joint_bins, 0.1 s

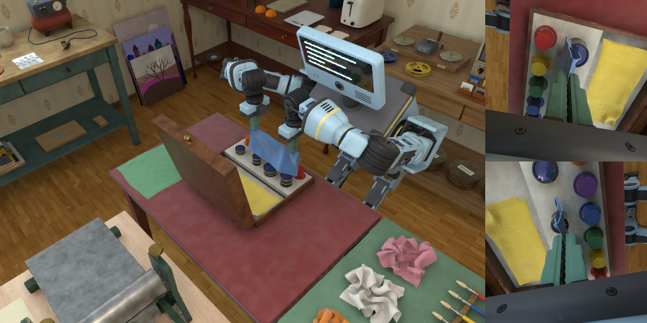R joints 148 53 -78 117 117 -109 -20, 416 -240 194, 1 1 -100, -100 1 -1, 2. L joints 151 6 -81 92 115 -99 1, 415 -47 195, 0 -1 -100, 100 1 0, 2. Torso joints 260. Base. Camera 1249 653 1126, -48 -56 -67, -74 68 -4

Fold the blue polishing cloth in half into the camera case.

128 129 128 128 128 128 128 5 128 128 128 128 128 128 128 5 128 128 128 128
